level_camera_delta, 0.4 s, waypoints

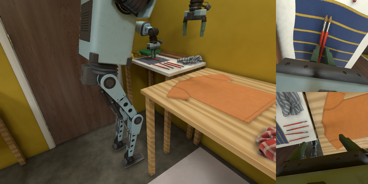R 316 89 905, 0 100 0, 53 0 -85, 110. L 124 302 1307, 0 100 -1, -85 0 -52, 18. Base. Camera 1127, -3 44 90, 100 6 0

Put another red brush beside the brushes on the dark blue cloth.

L505484493 B500500500
